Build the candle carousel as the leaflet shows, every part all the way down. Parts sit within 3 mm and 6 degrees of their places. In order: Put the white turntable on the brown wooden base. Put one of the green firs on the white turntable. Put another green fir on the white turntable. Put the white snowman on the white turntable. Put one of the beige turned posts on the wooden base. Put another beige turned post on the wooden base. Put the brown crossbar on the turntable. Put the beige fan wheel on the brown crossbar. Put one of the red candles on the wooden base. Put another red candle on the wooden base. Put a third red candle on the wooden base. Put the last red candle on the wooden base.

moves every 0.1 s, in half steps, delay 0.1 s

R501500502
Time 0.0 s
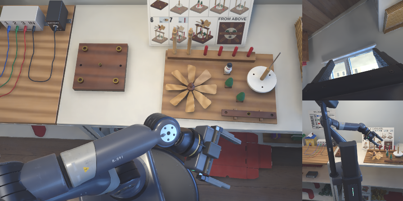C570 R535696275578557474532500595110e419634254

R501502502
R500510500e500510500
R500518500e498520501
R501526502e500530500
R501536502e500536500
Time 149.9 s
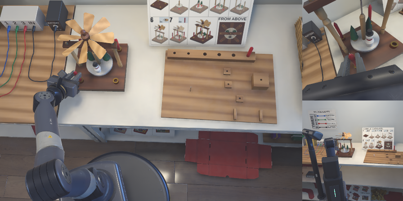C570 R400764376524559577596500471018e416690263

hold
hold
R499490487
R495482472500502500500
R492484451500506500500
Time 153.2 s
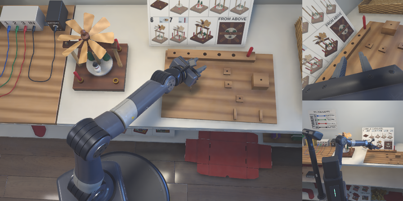C570 R528761383563553556566500425036e439697293

R610492523502502499500
R610494523502502499500
R606498525501502497500
R596504527501502497500
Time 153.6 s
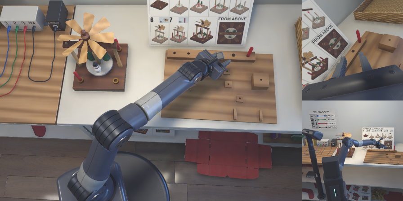C570 R552760388564554555565500424036e454707302

R583508526
R560510523
R535508516
R513502510502502499500
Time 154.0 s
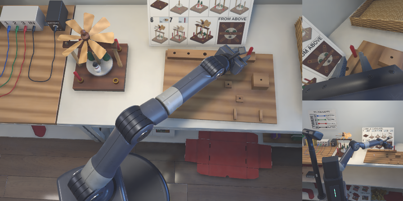C570 R569762393565553554564500423036e467720309

hold
hold
hold
hold
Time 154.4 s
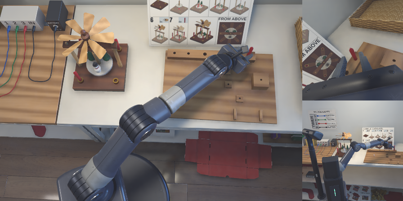C570 R572763395566553554563500423036e469722310

hold
hold
R497496499
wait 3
R508506508
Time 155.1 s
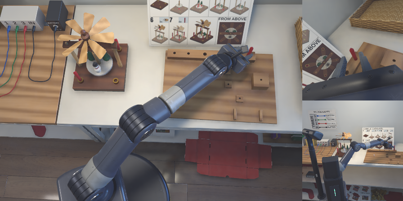C570 R571762395566553554563500423036e468722310

R519516514
R526522520
R525518518
R518514516
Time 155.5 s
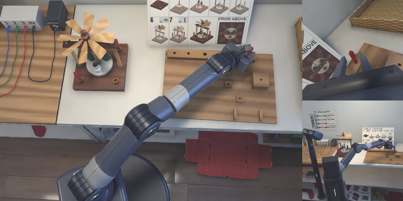C570 R576766398566553554563500423036e472727313

R511508511499498498500
R504502505
hold
hold
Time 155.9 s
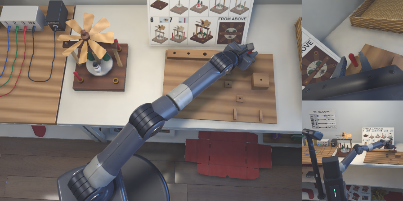C570 R578768401566553554564499423036e475733315

R499498498500500500471
hold
hold
hold
hold
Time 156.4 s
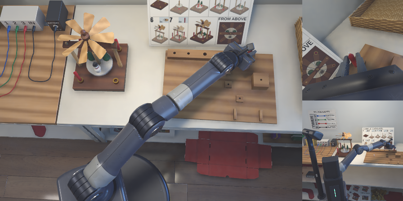C570 R578768400566553554564499423020e475733315

hold
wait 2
R498490501
R498480501
R497466499
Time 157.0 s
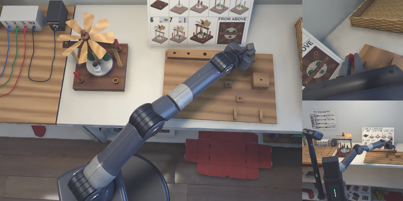C570 R578767401566553554564499423012e475733315

R497458497
R482456494
R465456489500498500500
R438458481
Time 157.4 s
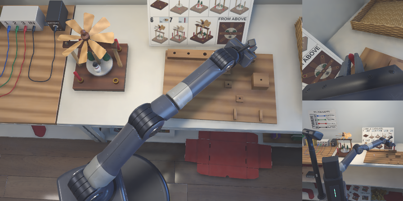C570 R577760400565553554564499423012e474731315

R417466472500496500500
R402472470
R400480469
R398484469501498502500
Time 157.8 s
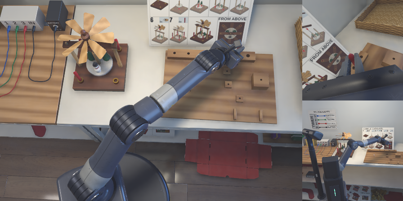C570 R561753395565552556566499425012e460713307

R395486468
R395490468498498501500
R398492469498498501500
R398492469498498501500
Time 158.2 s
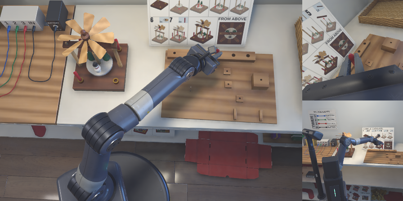C570 R538750388564552557567500425012e444700296

R396492470
R398494469500498500500
R396496470501496502500
R398498469
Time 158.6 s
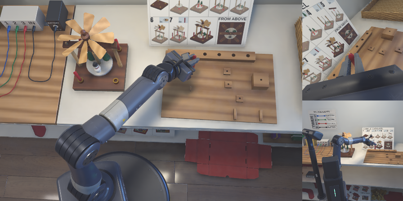C570 R519749382563552557567499426012e430693285

R399498471498498501500
R397500472
R397504472498498501500
R397506472
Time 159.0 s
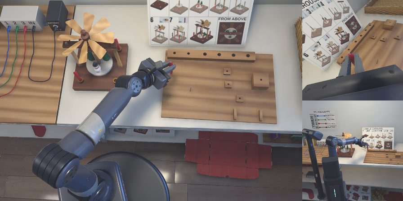C570 R494748374562552558569499428012e418690272

R397506472
R398508474500498500500
R397510476500496500500
R397510483498494501500
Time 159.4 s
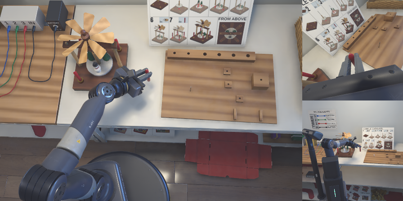C570 R474750369561553559570499428012e412690258

R398512489499494503500
R400514499501492502500
R408516513500488500500
R426522531498486501500
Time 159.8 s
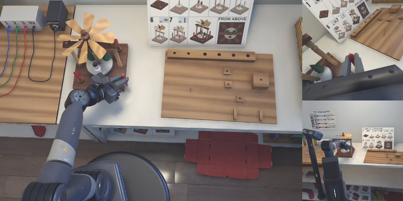C570 R449753365558552562573500432012e414691251

R449524543498486501500
R476522541498490501500
R497516529500494500500
R504508516
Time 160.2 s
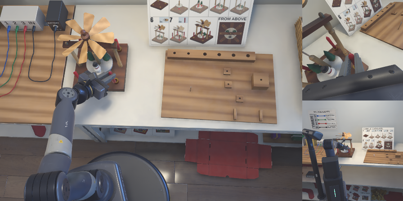C570 R438757371553553566579499438012e415690258

hold
hold
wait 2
R503500501
hold
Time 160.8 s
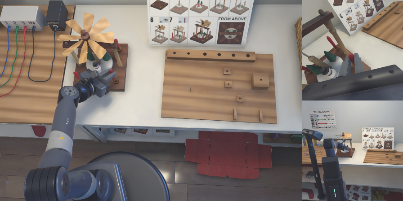C570 R438759374552553567580499439012e415690260

R503500501
hold
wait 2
R500500500501500502500
R502502499
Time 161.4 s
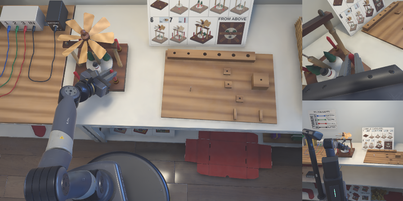C570 R439759374552553567580499439012e415690260

R502504499
R500506500
R500508500
R500510500
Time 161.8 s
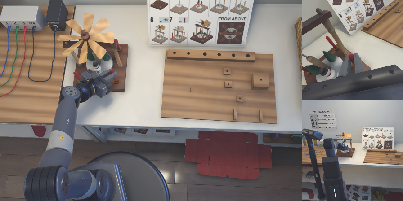C570 R439760374551553567580500439012e415690260

R499510498
R499508498
R502508499
R502510499
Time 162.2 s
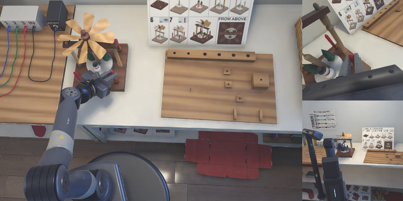C570 R439762374551553568580500439012e415690261

R500510500
R500508500
R500506500
hold
